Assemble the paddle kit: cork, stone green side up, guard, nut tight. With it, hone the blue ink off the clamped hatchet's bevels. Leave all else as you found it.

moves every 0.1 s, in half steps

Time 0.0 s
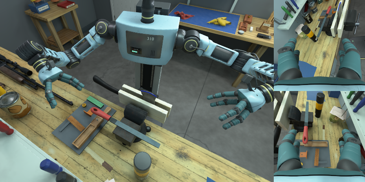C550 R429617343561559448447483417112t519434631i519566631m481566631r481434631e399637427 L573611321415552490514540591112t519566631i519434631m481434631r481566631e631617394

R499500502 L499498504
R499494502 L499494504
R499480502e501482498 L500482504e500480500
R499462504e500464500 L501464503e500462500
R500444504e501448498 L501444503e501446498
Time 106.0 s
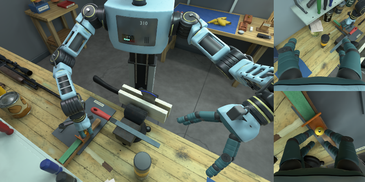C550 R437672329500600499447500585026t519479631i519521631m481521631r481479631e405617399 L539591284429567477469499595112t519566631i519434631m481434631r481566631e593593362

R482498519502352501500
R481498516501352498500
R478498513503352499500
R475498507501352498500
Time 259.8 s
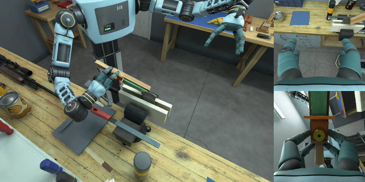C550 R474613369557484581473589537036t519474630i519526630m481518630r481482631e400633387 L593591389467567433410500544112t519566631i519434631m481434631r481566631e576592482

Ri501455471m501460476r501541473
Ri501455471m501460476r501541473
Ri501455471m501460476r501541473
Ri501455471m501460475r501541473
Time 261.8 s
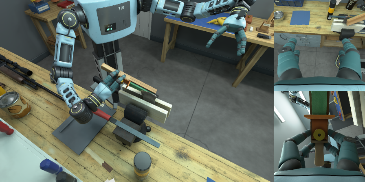C550 R477614368561488578472589536036t519474630i519526630m481518630r481482631e399632387 L595592389467567433410499544112t519566631i519434631m481434631r481566631e576592482

R446480511i501454471m501460476r501541474e464500514
R524512488i501454471m501460476r501541474
R584538469i501454471m501461476r501541474
R600544465i501454471m501461476r501541474
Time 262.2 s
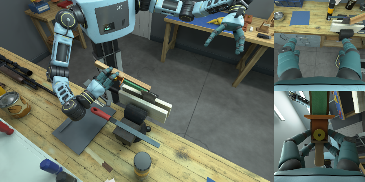C550 R475614368560487579472589536036t519474630i519526630m481518630r481482631e399632387 L593591389467567433410500544112t519566631i519434631m481434631r481566631e576592482

R542518482i501454471m501460476r501541474
R467486506i501454471m501460476r501541474
R405460522i501454471m501460476r501541474
R390454527i501454471m501460476r501541474
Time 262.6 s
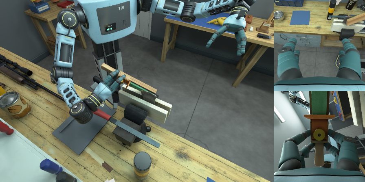C550 R477614368561488578472589536036t519474630i519526630m481518630r481482631e399632387 L595592389467567433410499544112t519566631i519434631m481434631r481566631e576592482

R447480509i501454471m501460476r501541474
R522512487i501454471m501460476r501541474
R584538469i501454471m501461476r501541474
R600544465497506501500i501454471m501461476r501541474
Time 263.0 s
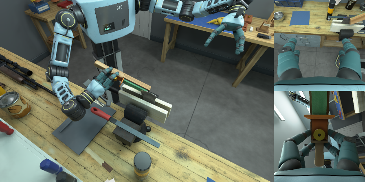C550 R475614368560487579473589536036t519474630i519526630m481518630r481482631e399632387 L593591389467567433410500544112t519566631i519434631m481434631r481566631e576592482

R543518483i501454471m501460476r501541474
R467486506i501454471m501460476r501541474
R405462522i501454471m501460475r501541473
R388456526i501454471m501460476r501541474
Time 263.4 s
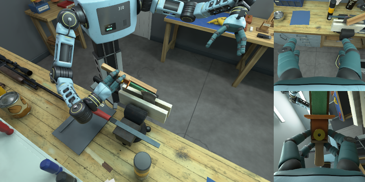C550 R477614368561488578472589536036t519474630i519526630m481518630r481482631e398632387 L595592389467567433410499544112t519566631i519434631m481434631r481566631e576592482

R447480509i501454471m501460476r501541474
R522512487i501454471m501461476r501541474
R585538470i501454471m501461476r501541474
R600544465i501454471m501460476r501541474
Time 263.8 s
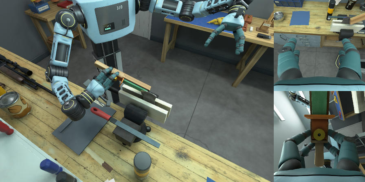C550 R475614368561488578473589535036t519474630i519526630m481518630r481482631e398632387 L593591389467567433410500544112t519566631i519434631m481434631r481566631e576592482

R543518483i501454471m501460476r501541474
R465486506i501454471m501460476r501541474
R405460522i501454471m501460476r501541474
R390454527i501454471m501460476r501541474e410500531
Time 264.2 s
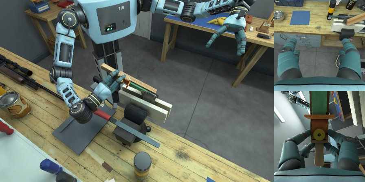C550 R477614368561488578472589536036t519474630i519526630m481518630r481482631e398632387 L595592389467567433410499544112t519566631i519434631m481434631r481566631e576592482

R448480511i501454471m501460476r501541474e464500514
R524512488i501454471m501460476r501541474e527502491
R584538469i501454471m501460476r501541474e575500474
R598544464i501454471m501460476r501541474e584498473
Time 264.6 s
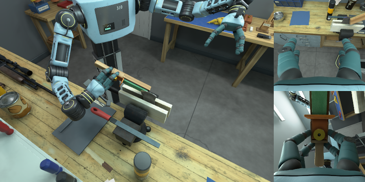C550 R475614368561488578473589535036t519474630i519526630m481518630r481482631e398632387 L593591389467567433410500544112t519566631i519434631m481434631r481566631e576592482

R542518482i501454471m501460476r501541474
R467486506i501454471m501460476r501541474
R407462523i501454471m501460476r501541474
R390456527497506501500i501454471m501460476r501541474
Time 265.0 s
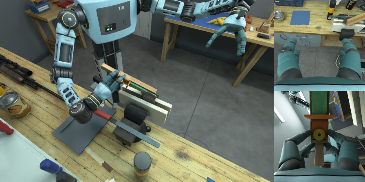C550 R477614368561488578472589536036t519474630i519526630m481518630r481482631e399632387 L595592389467567433410499544112t519566631i519434631m481434631r481566631e576592482

R447480509i501454471m501460476r501541474
R517508490i501454471m501460476r501541474
R548520483i501454471m501460476r501541474
Ri501454471m501460476r501541474
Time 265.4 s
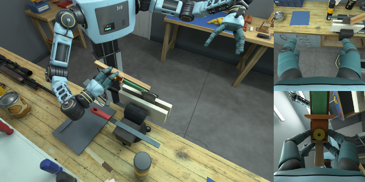C550 R474613369561488578472589535036t519474630i519526630m481518630r481482631e397632387 L593591389467567433410500544112t519566631i519434631m481434631r481566631e576592482

Ri501454471m501460476r501541474
Ri501454471m501460475r501541474
Ri501454471m501460476r501541474
Ri501454471m501460475r501541474
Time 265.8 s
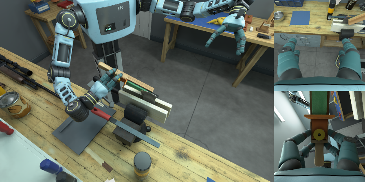C550 R476614368561488578472589535036t519474630i519526630m481518630r481482631e398632387 L594591389467567433410499544112t519566631i519434631m481434631r481566631e576592482

R515508489i501454471m501460475r501541474
R550524477i501454471m501460475r501541474
R545522479i501454471m501460475r501541474
R495500496i501454471m501460476r501541474
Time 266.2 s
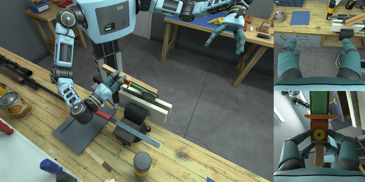C550 R482616367561488578472589535036t519474630i519526630m481518630r481482631e404631385 L594591389467567433410500544112t519566631i519434631m481434631r481566631e576592482

R434472514i501454471m501460475r501541474
R393454526i501454471m501460475r501541474
Ri501454471m501460475r501541474
R483496500i501454471m501460476r501541474
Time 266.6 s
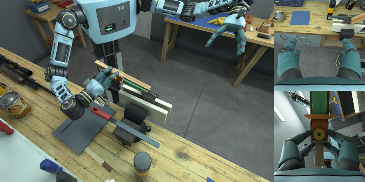C550 R471612370562488578472589535036t519474630i519526631m481518630r481482631e393631389 L594591389467567433410499544112t519566631i519434631m481434631r481566631e576592482

R556526479i501454471m501460476r501541474
R602544466i501454471m501460476r501541474
R578532473i501454471m501460475r501541474
R506502496i501454471m501460476r501541474
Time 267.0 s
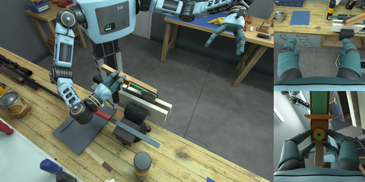C550 R482616366561488578472589536036t519474630i519526630m481518630r481482631e403631385 L594592389467567433410499544112t519566631i519434631m481434631r481566631e576592482

R433472516i501454471m501460475r501541474
R387454528i501454471m501460475r501541474
R412466521i501454471m501460475r501541474
R485496500i501454471m501460476r501541474
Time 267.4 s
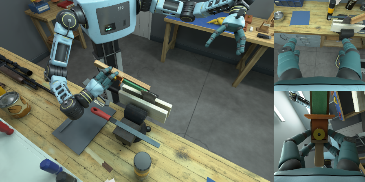C550 R470611370562488578472589535036t519474630i519526631m481518630r481482631e392631389 L594591389467567433410500544112t519566631i519434631m481434631r481566631e576592482

R558526478i501454471m501460476r501541474
R603544464i501454471m501460475r501541474
R578532473i501454471m501460475r501541474
R506502496497506501500i501454471m501460475r501541474
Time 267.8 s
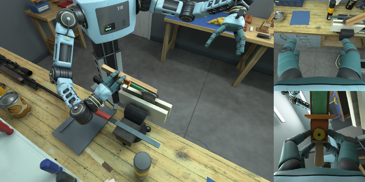C550 R482617366561488578472589536036t519474630i519526630m481518630r481482631e403631385 L594592389467567433410499544112t519566631i519434631m481434631r481566631e576592482

R448476518498504499500i501454471m501460475r501541474
R434468530501496496500i501454471m501460475r501541474
R440456536503492497500i501454471m501460475r501541474
R447436541506496500500i501454471m501460475r501541474
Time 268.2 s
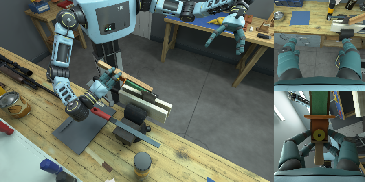C550 R474612370559487579472589536036t519474630i519526630m481518630r481482631e396632387 L593591389467567433410500544112t519566631i519434631m481434631r481566631e576592482

R447414546509500504500i501454471m501460475r501541473e444496523
R446402549510504506500i501454471m501460475r501541473
R447406546510506506500i501454471m501460475r501541474
R455424538509506506500i501454471m501460475r501541474
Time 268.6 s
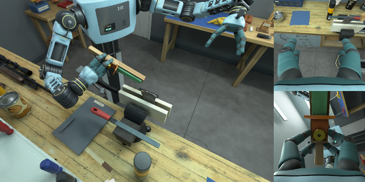C550 R466598377561485577469586541036t519474630i519526630m481518630r481482631e386630391 L594591389467567434410499544112t519566631i519434631m481434631r481566631e576592482

R468448526507504505500i501454471m501460475r501541474
R483472515i501454471m501460475r501541474
R493488506i501454471m501460475r501541474
Ri501454471m501460475r501541473
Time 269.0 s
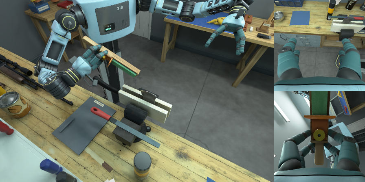C550 R462592380563485576468584544036t519474630i519526630m481518630r481482631e381628392 L594591389467567434410499544112t519566631i519434631m481434631r481566631e576592482

Ri501454471m501460475r501541473
Ri501454471m501460475r501541473
Ri501454471m501460475r501541474
Ri501454471m501460475r501541474
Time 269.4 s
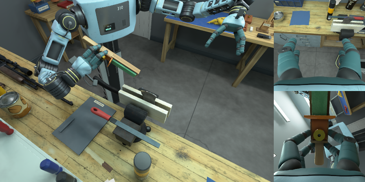C550 R462592380563484576468584544036t519474630i519526630m481518630r481482631e381628392 L594591389467567433410499544112t519566631i519434631m481434631r481566631e576592482

R499498504i501454471m501460475r501541473
R496496505i501454471m501460475r501541473
Ri501454471m501460475r501541473
Ri501454471m501460475r501541473
Ri501454471m501460475r501541473
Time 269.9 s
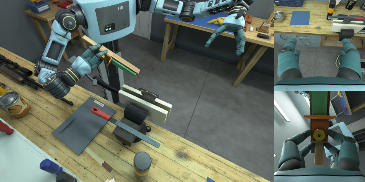C550 R462591380563484576468584544036t519474630i519526630m481518630r481482631e381628393 L594591389467567434410499544112t519566631i519434631m481434631r481566631e576592482

Ri501454471m501460475r501541473
Ri501454471m501460475r501541473
R502500501i501454471m501460475r501541473
R517508496i501454471m501460475r501541473
R535516488498504499500i501454471m501460475r501541473
R559528476500508500500i501454471m501460475r501541473
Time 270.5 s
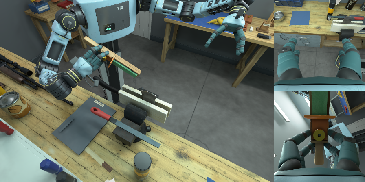C550 R464593379563484576468584544036t519474630i519526630m481518630r481482631e382629392 L594591389467567433410499544112t519566631i519434631m481434631r481566631e576592482

R581536466500510500500i501454471m501460475r501541473
R594544458499512502500i501454471m501460475r501541473
R602548455499512502500i501454471m501460475r501541473
R598550455499516504500i501454471m501460475r501541473
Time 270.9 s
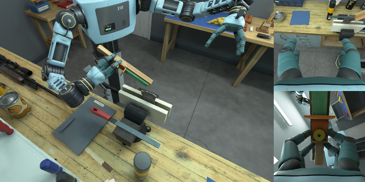C550 R479600372568485572470583546036t519474630i519526630m481518630r481482631e393630388 L594591389467567434410499544112t519566631i519434631m481434631r481566631e576592482

R586546457496516505500i501454471m501460475r501541473
R561538462495518507500i501454471m501460475r501541473
R540532464495516507500i501454471m501460475r501541473
R545536464496512505500i501454471m501460475r501541473
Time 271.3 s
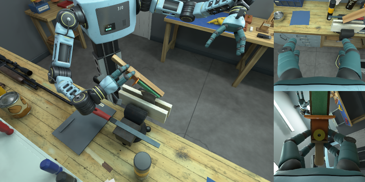C550 R491607365574488566471583547036t519474630i519526630m481518630r481482631e401630385 L594591389467567433410499544112t519566631i519434631m481434631r481566631e576592482

R555540466i501454471m501460475r501541473
R522516483i501454471m501460475r501541474
R469484507i501454471m501460475r501541473
R422454527i501454471m501460475r501541473
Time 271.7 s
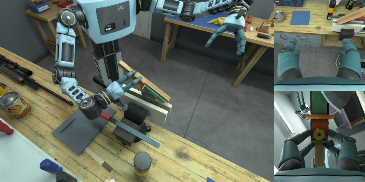C550 R496610362575489565471583548036t519474630i519526631m481518630r481482631e405630384 L595592389467567433410499544112t519566631i519434631m481434631r481566631e576592482

R409448534i501454471m501460475r501541473
R453476516i501454471m501460475r501541474
R515514489i501454471m501460475r501541474
R568544465i501454471m501460475r501541474
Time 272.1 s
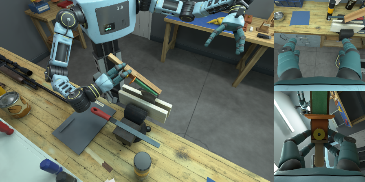C550 R488605366575489565471583547036t519474630i519526631m481518630r481482631e397630385 L593591390467567433410500544112t519566631i519434631m481434631r481566631e576592482

R582552457i501454471m501460475r501541474
R536522480i501454471m501460475r501541474
R471484508i501454471m501460475r501541474
R419454530i501454471m501460475r501541473
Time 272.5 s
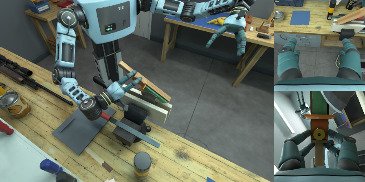C550 R497610362575489566471583548036t519474630i519526631m481518630r481482631e405630383 L595592389467567434410499544112t519566631i519434631m481434631r481566631e576592482

R406446536i501454471m501460475r501541474
R453476516i501454471m501460475r501541474
R518514488497504501500i501454471m501460475r501541474
R569544463i501454471m501460475r501541474
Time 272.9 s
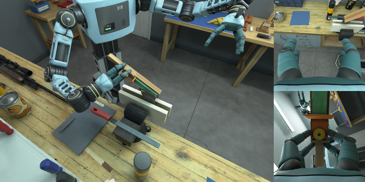C550 R488605366575489565471583547036t519474630i519526631m481518630r481482631e397630385 L593591390467567433410500544112t519566631i519434631m481434631r481566631e576592482

R582552457i501454471m501460475r501541474
R533522481i501454471m501460475r501541474
R470484510i501454471m501460475r501541474
R419454530i501454471m501460475r501541473e424506523
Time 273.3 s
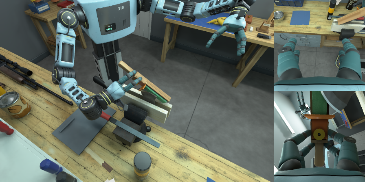C550 R497610362575489565471583547036t519474630i519526631m481518630r481482631e404630383 L595592389467567434410499544112t519566631i519434631m481434631r481566631e576592482

R406446536i501454471m501460475r501541474
R453476516i501454471m501460475r501541474
R518514488i501454471m501460475r501541474
R569544463i501454471m501460475r501541474
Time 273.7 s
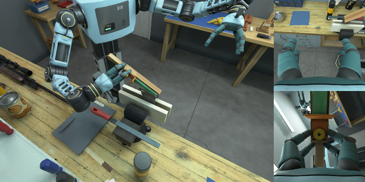C550 R488605366575489565471583547036t519474630i519526631m481518630r481482631e397630386 L593591390467567433410500544112t519566631i519434631m481434631r481566631e576592482

R582552457i501454471m501460475r501541474
R534522479i501454471m501460475r501541474
R470484510i501454471m501460475r501541474
R419454530i501454471m501460475r501541473
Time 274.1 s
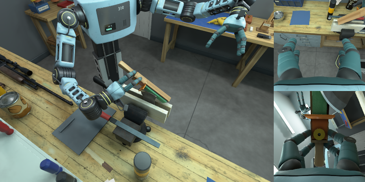C550 R497610362575489565471583548036t519474630i519526631m481518630r481482631e405630384 L595592389467567434410499544112t519566631i519434631m481434631r481566631e576592482

R406446536497506501500i501454471m501460475r501541473
R455476516i501454471m501460475r501541474
R518514488i501454471m501460475r501541474
R569544463i501454471m501460475r501541474
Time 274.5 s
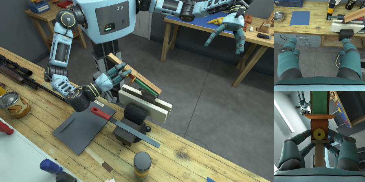C550 R488605366575489565471583547036t519474630i519526631m481518630r481482631e397630385 L593591390467567433410500544112t519566631i519434631m481434631r481566631e576592482

R582552457i501454471m501460475r501541474
R534522479i501454471m501460475r501541473
R475486507i501454471m501460475r501541473
R450472517t500529488i501454471m501460475r501541473
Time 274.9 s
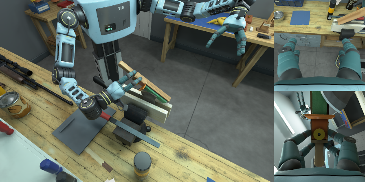C550 R497610362575489565471583548036t519474630i519526631m481518630r481482631e404630383 L595592389467567434410499544112t519566631i519434631m481434631r481566631e576592482

Ri501454471m501460475r501541473
Ri501454471m501460475r501541474
Ri501454471m501460475r501541474
R495500496i501454471m501460475r501541474
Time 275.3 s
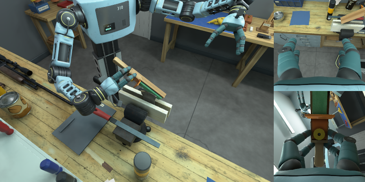C550 R492608364575489565471583547036t519474630i519526631m481518630r481482631e400630384 L594591389467567433410499544112t519566631i519434631m481434631r481566631e576592482

Ri501454471m501460475r501541473
R477488504i501454471m502460475r501541473
R448470518i501454471m502460475r501541474
R452472517i501454471m502460475r501541474
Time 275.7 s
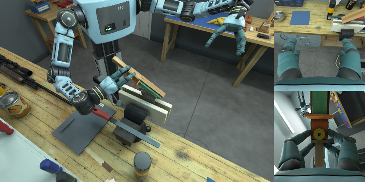C550 R490606365576489565471583548036t519474630i519526631m481518630r481482631e398630385 L594592389467567433410499544112t519566631i519434631m481434631r481566631e576592482

R494498500i501454471m502460475r501541473
R545530475i501454471m502460475r501541473
R579552458i501454471m502460475r501541473
Ri501454471m502460475r501541474
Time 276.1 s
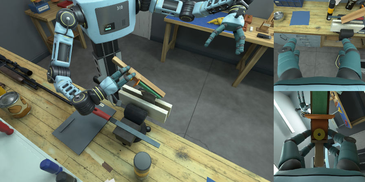C550 R493608364575489565471583548036t519474630i519526631m481518630r481482631e402630384 L593591389467567433410500544112t519566631i519434631m481434631r481566631e576592482

R504504495i501454470m502460474r502541473
R442468520i501454470m502460474r502541473
R403444537i501454471m502460475r502541473
R424458528i501454471m502460475r502541473
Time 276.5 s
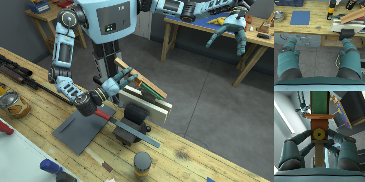C550 R491607365576490564471583548036t519474630i519526631m481518630r481482631e398630385 L595592389467567434410499544112t519566631i519434631m481434631r481566631e576592482

R487496501497504501500i501454470m502460475r502541473
R547532474i501454470m502460475r502541473
R584554456i501454470m502460475r502541473
R562540469i501454470m502460475r502541473
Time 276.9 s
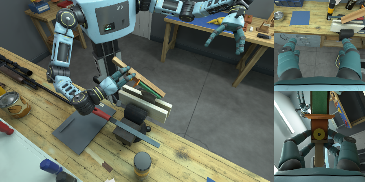C550 R493609363575489565471583547036t519474630i519526631m481518630r481482631e402630384 L594591389467567433410499544112t519566631i519434631m481434631r481566631e576592482

R501502496i501454471m502460475r502541473
R442466522i501454471m502460475r502541473
R405444537i501454471m502460475r502541473e415500524
R427458527i501454471m502460475r502541473e441500519
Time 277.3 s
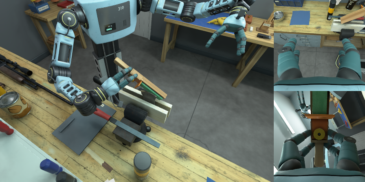C550 R491607365576490564471583547036t519474630i519526631m481518630r481482631e398630385 L594592389467567433410499544112t519566631i519434631m481434631r481566631e576592482

R487496501i501454470m502460475r502541473
R547532474i501454470m502460475r502541473
R584554458i501454470m502460475r502541473
R562540469i501454471m502460475r502541473
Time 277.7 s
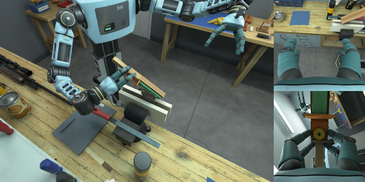C550 R493609363576489565471583547036t519474630i519526630m481518630r481482631e402630384 L594591389467567433410499544112t519566631i519434631m481434631r481566631e576592482

R501502496i501454471m502460475r502541473
R442466522i501454471m502460475r502541473
R405444537i501454471m502460475r502541473
Ri501454471m502460475r502541473
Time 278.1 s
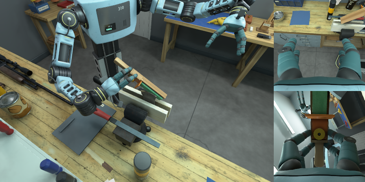C550 R491607365576490564471583548036t519474630i519526631m481518630r481482631e398630385 L594592389467567433410499544112t519566631i519434631m481434631r481566631e576592482

R487496501i501454470m502460475r502541473
R547532474i501454470m502460475r502541473
R584554456i501454471m502460475r502541473
R562538469i501454471m502460475r502541473
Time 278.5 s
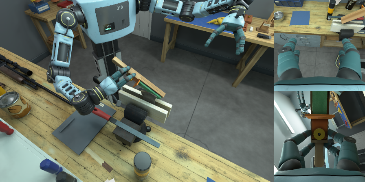C550 R493609363576489565471583547036t519474630i519526631m481518630r481482631e402630384 L594591389467567433410499544112t519566631i519434631m481434631r481566631e576592482

R501502496i501454471m502460475r502541473
R442466522i502454471m502460475r502541473
R405444537497506501500i502454471m502460475r502541473
R426458529i502454470m502460474r502541473
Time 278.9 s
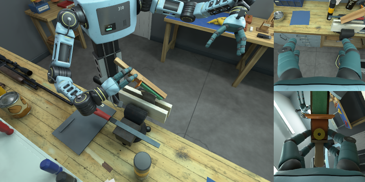C550 R491607365576490564471583548036t519474630i519526631m481518630r481482631e398630385 L594592389467567433410499544112t519566631i519434631m481434631r481566631e576592482

R487496501i502454470m502460475r502541473
R547532474i502454471m502460475r502541473
R584554458i502454471m502460475r502541473
R564540470i502454471m502460475r502541473
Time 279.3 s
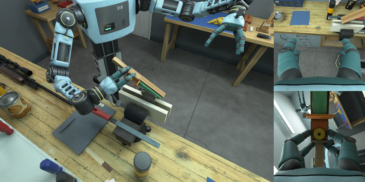C550 R493609363576490564471583548036t519474630i519526631m481518630r481482631e401630384 L594591389467567433410499544112t519566631i519434631m481434631r481566631e576592482

R503502497i502454471m502460475r502541473
R459476516i502454471m502460475r502541473
R452474517i502454471m502460475r502541473
R468484509i502454471m502460475r502541473
